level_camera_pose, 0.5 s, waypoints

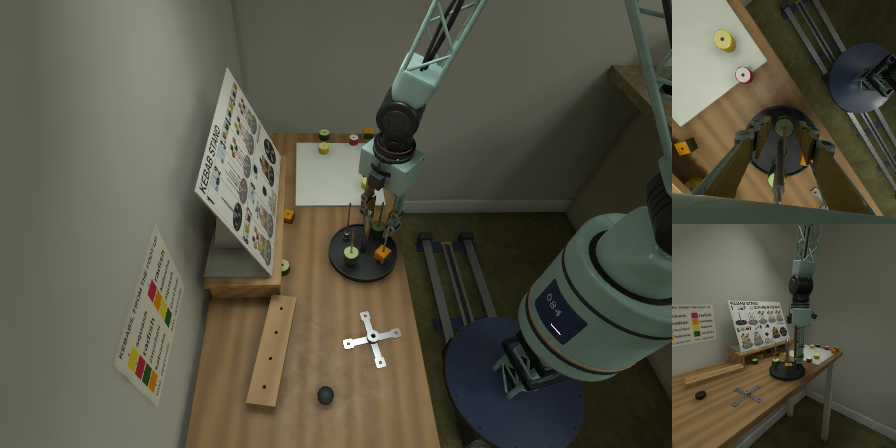R 151 787 667, 0 100 0, 77 0 -64, 53. Base. Camera 874, 4 77 64, 100 -5 0
R538697417500600500577500436053 B500500500

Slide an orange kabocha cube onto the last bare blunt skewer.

R538677423500600500588500453053
